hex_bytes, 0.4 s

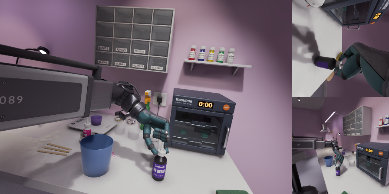R 75 264 448, 24 74 -63, 93 0 36, 8, tips 14 27 122, 15 68 123, 7 33 70, -8 28 65, -18 30 57. Camera 360, 2 21 98, 99 -10 0

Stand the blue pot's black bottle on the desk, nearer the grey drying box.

7008045F87EA7FC7EBD9D8087D67FE7FE82980680180588C7F180C8767F580A87E
